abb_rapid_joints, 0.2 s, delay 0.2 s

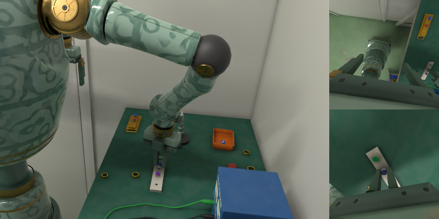R joints -21 83 -37 115 60 -49 69, 174 -430 33, 1 1 -100, -17 -99 -1, 17. L joints 64 2 -82 109 114 -132 150, 280 -55 238, 0 0 -100, 0 -100 0, 110. Torso joints 495. Base. Camera -613 -570 673, 86 15 -48, 20 -98 6
T_ROB_R: MoveAbsJ [-21.2,82.9,-37.0,115.5,59.6,-49.4,68.7], vmax, fine, tool0;
T_ROB_R: g_MoveTo 16.5;
T_ROB_L: MoveAbsJ [64.2,2.5,-81.8,109.4,114.1,-132.3,150.2], vmax, fine, tool0;
T_ROB_L: g_MoveTo 110.0;
Set_torso [494.7];
Set_base [0.0,0.0,0.0];

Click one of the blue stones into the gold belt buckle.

T_ROB_R: MoveAbsJ [-16.4,81.9,-34.3,119.1,66.5,-59.1,70.2], vmax, fine, tool0;
T_ROB_R: g_MoveTo 0.4;
T_ROB_L: MoveAbsJ [64.2,2.5,-81.8,109.3,114.1,-132.3,150.2], vmax, fine, tool0;
